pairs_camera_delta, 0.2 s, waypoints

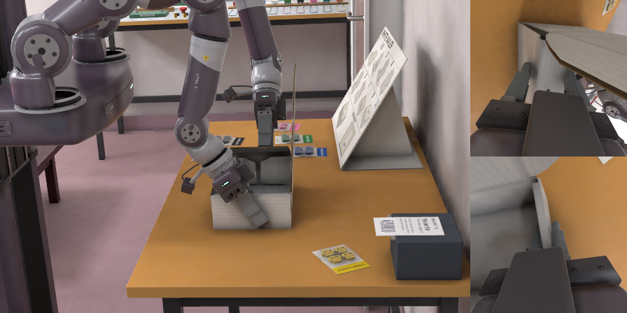R 50 119 1556, 60 77 21, -9 33 -94, 13. L 69 -18 1753, -3 91 -42, -10 -42 -90, 58. Base. Camera 652, -5 -94 -33

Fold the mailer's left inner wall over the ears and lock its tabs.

R: position x=+2 y=+7 z=+2 rotation rx=-0.2 ry=+0.9 rz=-1.3 grip=-6 | L: position x=-1 y=+5 z=-11 rotation rx=+6.6 ry=-0.3 rz=-0.3 grip=-3 | base forward=+0 left=+0 turn_left=+0.0
